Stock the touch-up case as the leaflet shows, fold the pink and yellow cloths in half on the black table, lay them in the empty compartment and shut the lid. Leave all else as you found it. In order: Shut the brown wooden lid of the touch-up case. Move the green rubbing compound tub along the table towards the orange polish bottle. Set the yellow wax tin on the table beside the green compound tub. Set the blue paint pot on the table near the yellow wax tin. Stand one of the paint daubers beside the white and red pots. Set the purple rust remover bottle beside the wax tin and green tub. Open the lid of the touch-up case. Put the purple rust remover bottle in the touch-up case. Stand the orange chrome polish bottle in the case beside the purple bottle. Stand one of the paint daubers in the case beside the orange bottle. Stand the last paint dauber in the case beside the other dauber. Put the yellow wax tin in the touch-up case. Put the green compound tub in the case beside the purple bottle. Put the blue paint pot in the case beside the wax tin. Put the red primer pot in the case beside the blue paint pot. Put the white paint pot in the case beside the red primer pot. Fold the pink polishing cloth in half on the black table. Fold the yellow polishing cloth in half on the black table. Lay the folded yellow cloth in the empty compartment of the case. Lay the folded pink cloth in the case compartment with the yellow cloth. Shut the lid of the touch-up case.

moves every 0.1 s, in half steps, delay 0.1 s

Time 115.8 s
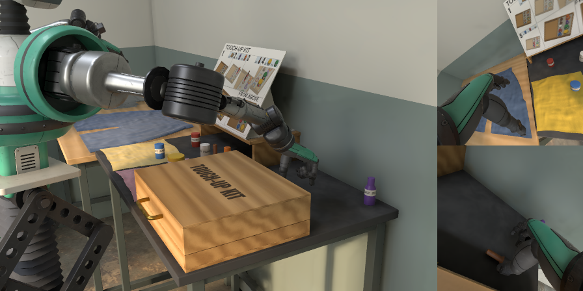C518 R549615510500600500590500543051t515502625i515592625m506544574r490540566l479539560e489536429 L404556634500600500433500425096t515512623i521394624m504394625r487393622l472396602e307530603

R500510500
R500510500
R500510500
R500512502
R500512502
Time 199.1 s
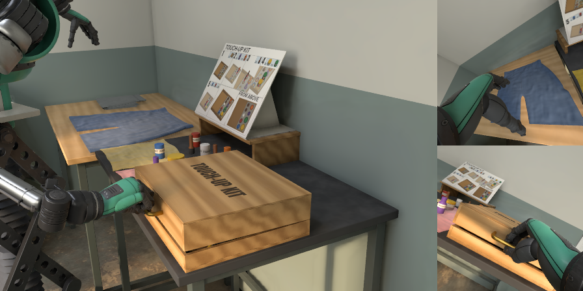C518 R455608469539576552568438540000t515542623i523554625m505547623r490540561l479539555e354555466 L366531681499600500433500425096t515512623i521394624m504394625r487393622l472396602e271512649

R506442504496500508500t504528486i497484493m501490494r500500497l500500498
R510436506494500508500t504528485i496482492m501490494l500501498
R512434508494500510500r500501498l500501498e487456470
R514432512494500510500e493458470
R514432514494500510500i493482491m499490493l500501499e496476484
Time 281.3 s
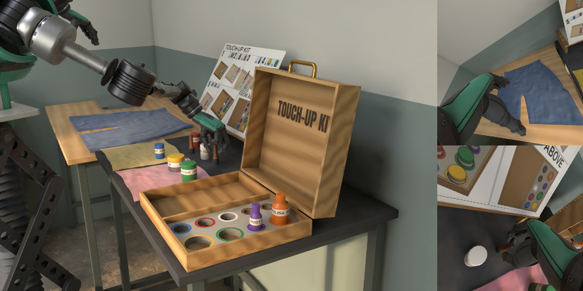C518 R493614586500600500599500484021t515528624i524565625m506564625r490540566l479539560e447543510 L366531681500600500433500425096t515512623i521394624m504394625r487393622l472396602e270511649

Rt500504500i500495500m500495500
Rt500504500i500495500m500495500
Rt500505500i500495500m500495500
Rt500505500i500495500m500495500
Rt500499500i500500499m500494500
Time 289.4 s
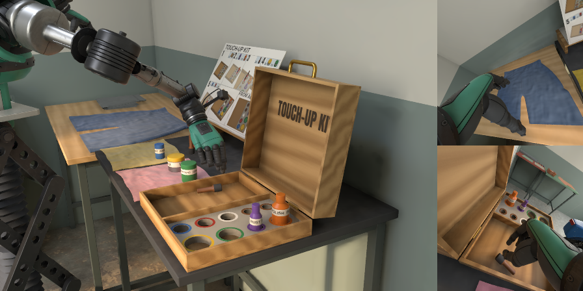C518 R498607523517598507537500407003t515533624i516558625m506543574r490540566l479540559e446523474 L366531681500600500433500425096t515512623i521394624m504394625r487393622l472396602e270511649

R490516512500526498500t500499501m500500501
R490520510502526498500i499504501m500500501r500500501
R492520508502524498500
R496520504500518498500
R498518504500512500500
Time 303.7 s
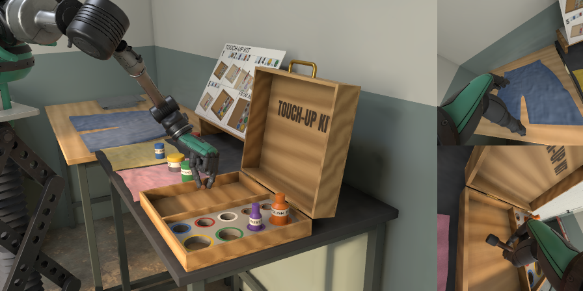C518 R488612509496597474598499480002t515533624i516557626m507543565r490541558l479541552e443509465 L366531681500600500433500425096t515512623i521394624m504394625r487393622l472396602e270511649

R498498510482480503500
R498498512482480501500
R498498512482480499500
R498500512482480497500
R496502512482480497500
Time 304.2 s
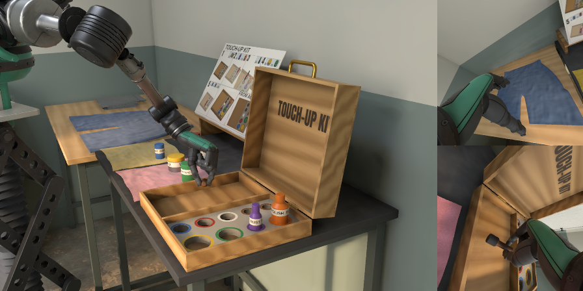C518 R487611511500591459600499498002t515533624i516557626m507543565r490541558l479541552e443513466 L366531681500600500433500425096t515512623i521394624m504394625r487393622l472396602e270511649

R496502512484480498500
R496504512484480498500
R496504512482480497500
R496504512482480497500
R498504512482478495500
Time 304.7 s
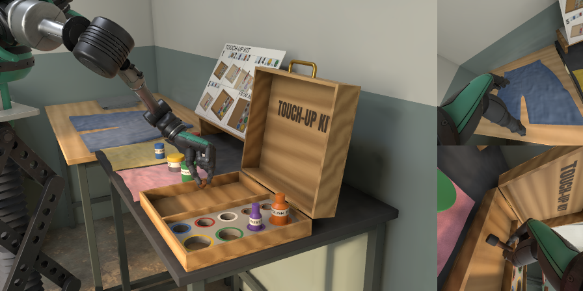C518 R487611514511584446599498516002t515533624i516557626m507543565r490541558l479541552e443519468 L366531681500600500433500425096t515512623i521394624m504394625r487393622l472396602e270511649

R498506514484478496500
R496506514484480498500
R496504510484482498500
R496504508486484498500
R498502506490488498500
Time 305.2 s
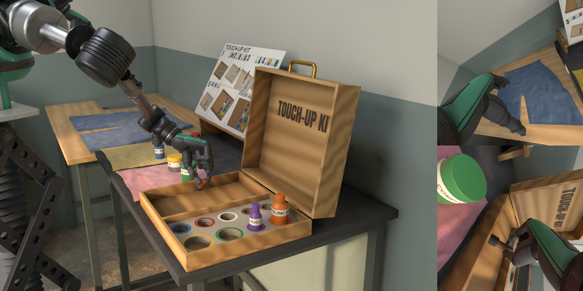C518 R487612516524574437594499535002t515533624i516557626m507543565r490541558l479541552e443524470 L366531681500600500433500425096t515512623i521394624m504394625r487393622l472396602e270511649

hold
R500500502498498500500
hold
hold
R500500500
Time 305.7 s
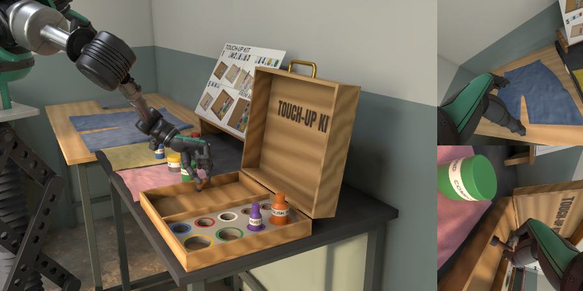C518 R486612517528571435592500540002t515533624i516557626m507543565r490541558l479541552e443525471 L366531681500600500433500425096t515512623i521394624m504394625r487393622l472396602e270511649

hold
R498500502
R498500504
R498498506502500500500
R498498506504500500500
R498496504508500502500
R498494502510500504500
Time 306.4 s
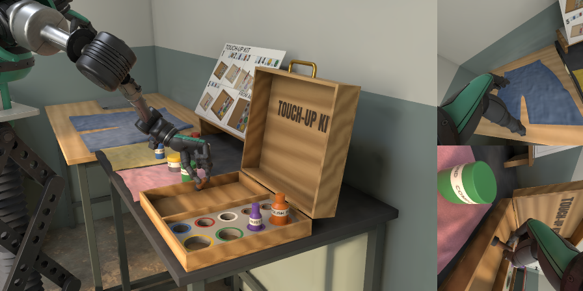C518 R486612519528572437592499540002t515533624i516557626m507543565r490541558l479541552e443525471 L366531681500600500433500425096t515512623i521394624m504394625r487393622l472396602e270511649

R498492502514500506500
R498494502516500508500
R500494502516500508500
R500494502516498506500t500509498m500501499r499501499
R498494502516498506500
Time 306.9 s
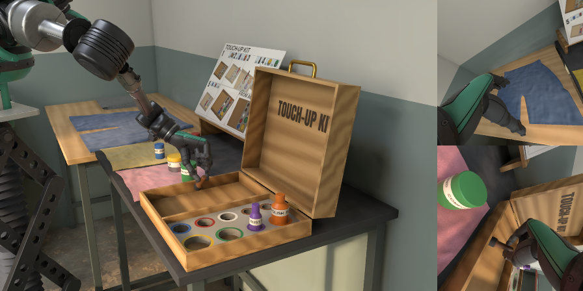C518 R486611519523581446592500540002t515533624i516557626m507544565r490541558l479541552e443519468 L366531681500600500433500425096t515512623i521394624m504394625r487393622l472396602e270511649

R498494502516500506500
R498494504516500506500
R498494504516500506500
R498494504514500506500
R498494502514500506500
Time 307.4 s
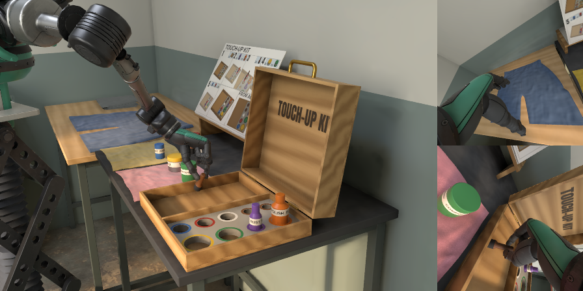C518 R485610521519589458592499540002t514533624i516557626m507545564r490542557l478541552e443512466 L366531681500600500433500425096t515512623i521394624m504394625r487393622l472396602e270511649

R498496502516500508500
R498496502516500508500
R498496504516500506500
R498498504516500506500
R498498504516500506500t502505498i501495498m500500501r500500501
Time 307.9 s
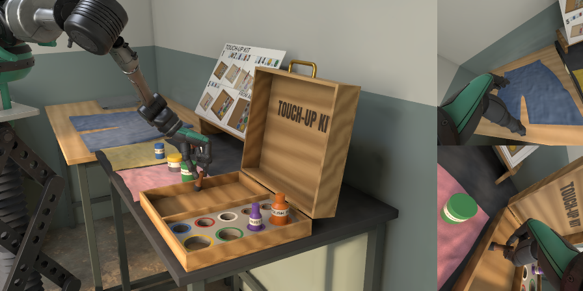C518 R484609522513595471592500540002t514534624i516557626m507545564r490542557l478541552e442506464 L366531681500600500433500425096t515512623i521394624m504394625r487393622l472396602e270511649

R498498504514500506500t502504499m500500502l500500501
R498498502514500506500i501496499m500499503r500500502
R500498502516500506500l501500502
R500498504516500506500t501505499
R500498504516500506500
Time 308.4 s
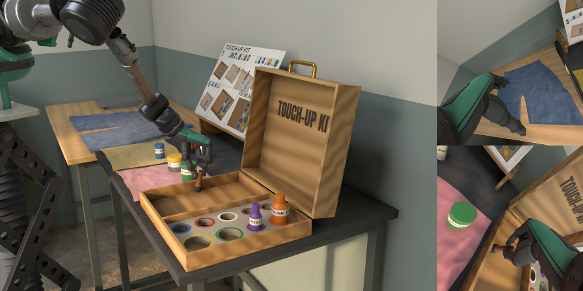C518 R484609523507598484592500540001t515534624i516557626m507544567r490542559l479541554e441501463 L366531681500600500433500425096t515512623i521394624m504394625r487393622l472396602e270511649

R498500504516500506500i500495498r500499501
R498500504516500506500i500497499
R498500504514500506500t499498501i499500501m499500507r500498506l500498505
Rt499501501i500499501
Rt499502501
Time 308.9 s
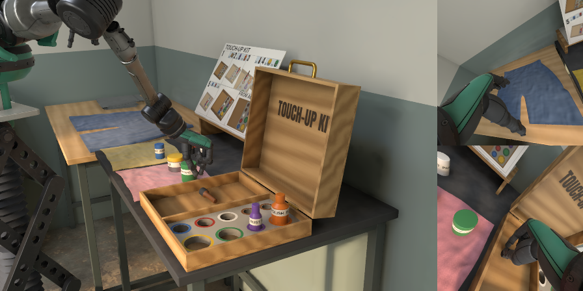C518 R483609525502600496592500540000t515537624i516553626m506543571r490540564l479539557e440498463 L366531681500600500433500425096t515512623i521394624m504394625r487393622l472396602e270511649

Rt500501500i500501500
R502500498502500500500t500494500i499510500
R502502494504498502500t500488500i498515500
R506504490506496504500
R508504486510496504500
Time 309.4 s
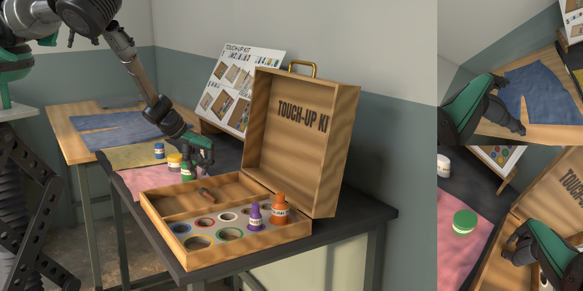C518 R483610524501600498591500541008t515530625i515562625m506544574r490540566l478539559e440497462 L366531681500600500433500425096t515512623i521394624m504394625r487393622l472396602e270511649

R510506484512496506500i500503500
R513506480514496506500
R513506480516494506500
R513506478516494508500
R513506478514494508500
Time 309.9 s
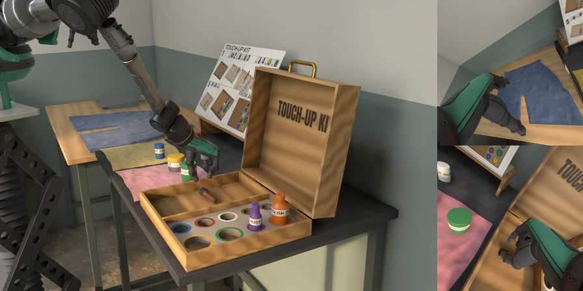C518 R486611520495599510590500545014t515526625i515567625m506544574r490540566l478539559e439496461 L366531681500600500433500425096t515512623i521394624m504394625r487393622l472396602e270511649

R513508478514494506500
R513504480512496506500
R513502482510498504500
R508504484508498504500
R504506488508496504500
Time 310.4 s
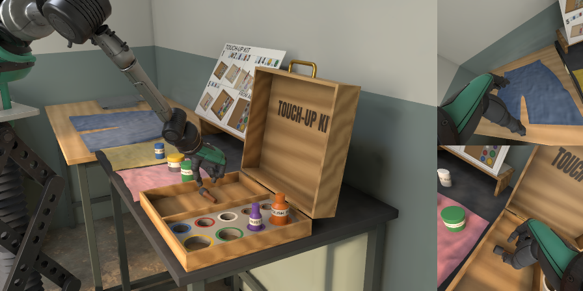C518 R489613515489597520588500548014t515526625i515567625m506544574r490540566l478539559e436500458 L366531681500600500433500425096t515512623i521394624m504394625r487393622l472396602e270511649

R507506482508496506500
R508508484510496506500
R506512486512496508500
R506512488514494508500e490536496
R506510486514494508500e502520504
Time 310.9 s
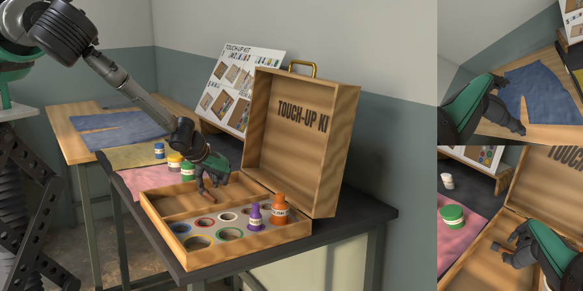C518 R490615512482594527586502551014t515526625i515567625m506544574r490540566l478539559e430510452 L366531681500600500433500425096t515512623i521394624m504394625r487393622l472396602e270511649

R508506486512496506500e512506510
R510504488510498504500e518496515
R508502490508498502500e518494515
R504502494e514498510
Re506498504
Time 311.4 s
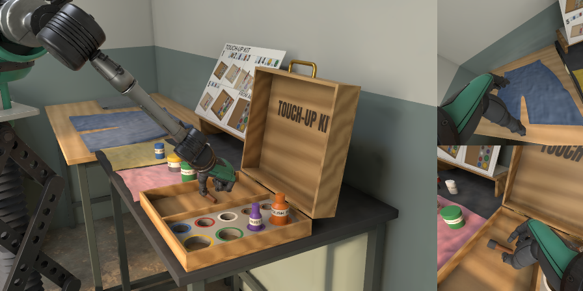C518 R492616509477591536584500554014t515526625i515567625m506544574r490540566l478539559e432512455 L366531681500600500433500425096t515512623i521394624m504394625r487393622l472396602e270511649

hold
hold
hold
hold
R500504500
R500508500
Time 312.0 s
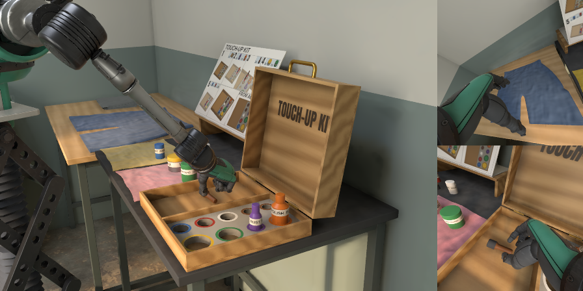C518 R492616509477591536584500554014t515526625i515567625m506544574r490540566l478539559e433511455 L366531681500600500433500425096t515512623i521394624m504394625r487393622l472396602e270511649

R500508502
R500508500
R500510500
R500510500
R500508502
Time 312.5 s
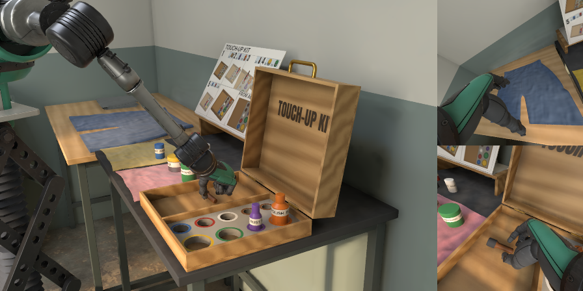C518 R492619509477591536584500554014t515526625i515567625m506544574r490540566l478539559e436511458 L366531681500600500433500425096t515512623i521394624m504394625r487393622l472396602e271511649

R500508502
R500508502
R500508500
R500508500
R500508500
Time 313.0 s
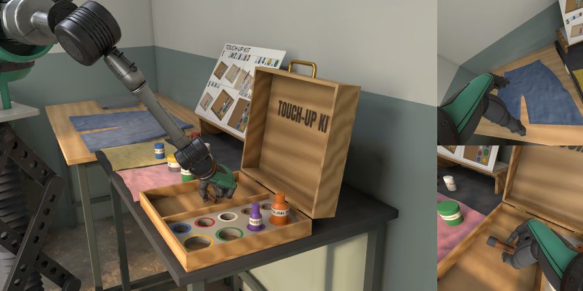C518 R492621509477591536584500554014t515526625i515567625m506544574r490540566l478539559e439510461 L366531681500600500433500425096t515512623i521394624m504394625r487393622l472396602e270511649

R500508500
R500500500
hold
hold
hold
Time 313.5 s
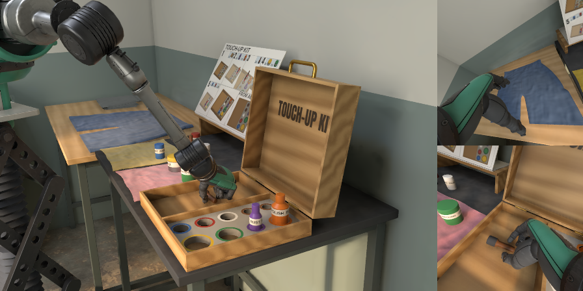C518 R492622509477591535584500554014t515526624i515567625m506544574r490540566l478539559e440510462 L366531681500600500433500425096t515512623i521394624m504394625r487393622l472396602e270511649

hold
Rt499500500
Rt499502500i500499500
R498500500t500506500i500495500
hold
Rt500505500i500495500
Rt499505500i500494500
Rt499505500i500494500
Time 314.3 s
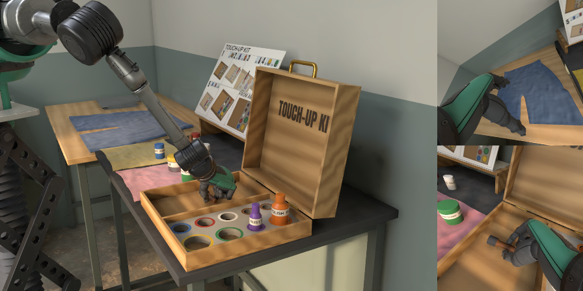C518 R492622509477591536584500554006t516531625i516561626m506544574r490540566l478539559e440510462 L366531681500600500433500425096t515512623i521394624m504394625r487393622l472396602e270511649

Rt499506500i501494500
Rt499504499i500496499
Rt500508497i501493497m500500498r500501498l500501498
Rt500508497i501492497m500500497r500500497l501500497
Rt500510497i502491497m500500497l501501497
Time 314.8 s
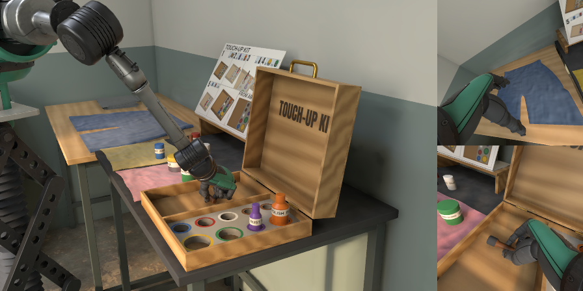C518 R492622509477591536584500554002t516533625i516558626m506544573r490540565l478539558e440510462 L366531681500600500433500425096t515512623i521394624m504394625r487393622l472396602e270511649

Rm500500497r500500497l501501497
Rm500500497r500500497
Rt500508498i501493498m500500497l500500498
Rt500507499i500494499m500500497r500501498l500501498
Rl500500499
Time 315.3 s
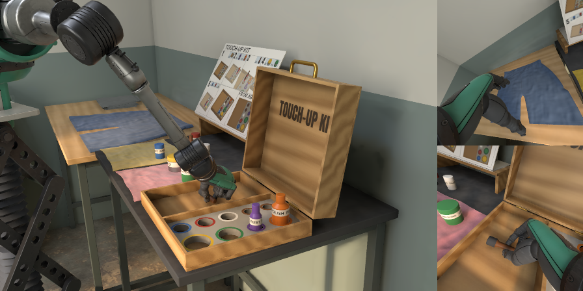C518 R492622509477591536584500554002t516534625i516558626m506544568r490540560l479540554e440510462 L366531681500600500433500425096t515512623i521394624m504394625r487393622l472396602e270511649

Rt500507498r500501500
Ri501492498l500500501
R500498500t500508497i501492497
R500496500t500507498
R500492498i501494498
